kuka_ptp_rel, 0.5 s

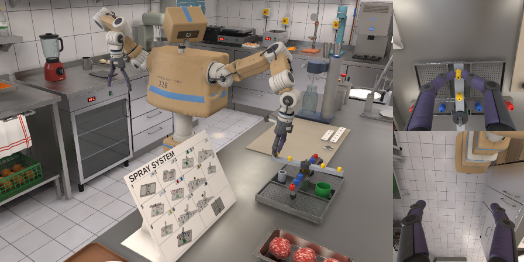R joints 150 26 -109 119 -71 50 92, 288 -192 289, 0 0 -100, 0 100 0, 126, tips 0 -74 146, 0 74 147. L joints -6 120 -24 81 -63 41 84, 238 641 143, 2 -11 -99, -100 2 -2, 7, tips 0 12 145, 0 -12 146. Torso joints 549. Base. Camera 1450 1062 774, -76 -51 -40, -56 83 1

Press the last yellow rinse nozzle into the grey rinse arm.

R: PTP_REL {A1 -0.03, A2 -0.07, A3 -0.03, A4 -0.09, A5 0.00, A6 0.00, A7 -0.05}
L: PTP_REL {A1 10.29, A2 1.44, A3 -0.79, A4 22.03, A5 -1.21, A6 -24.54, A7 16.02}
L: GRIP(0.0)
